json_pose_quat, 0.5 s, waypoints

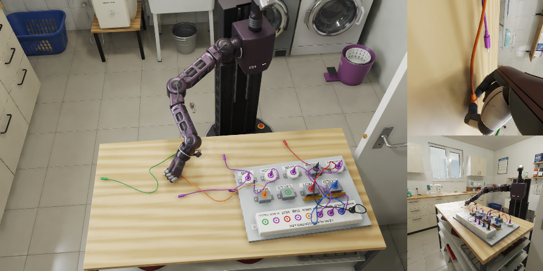R 497 -591 2, -24 -66 -71, 94 -35 0, 2, tips 14 28 90, 15 48 91, 6 37 56, -8 34 51, -18 33 46. Base. Camera 1383 -679 1427, -58 17 -79, 32 95 -3
{"arm": {"position": [0.497, -0.591, 0.002], "rotation": [0.218, 0.761, 0.526, -0.311], "gripper": 0.002, "thumb": [0.014, 0.028, 0.090], "index": [0.015, 0.048, 0.091], "middle": [0.006, 0.037, 0.056], "ring": [-0.008, 0.034, 0.051], "little": [-0.018, 0.033, 0.046]}, "base": [0.000, 0.000, 0.000]}

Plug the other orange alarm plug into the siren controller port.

{"arm": {"position": [0.510, -0.573, 0.044], "rotation": [0.194, 0.784, 0.523, -0.271], "gripper": 0.000, "thumb": [0.016, 0.036, 0.087], "index": [0.016, 0.040, 0.088], "middle": [0.006, 0.038, 0.053], "ring": [-0.008, 0.035, 0.048], "little": [-0.018, 0.034, 0.043]}}
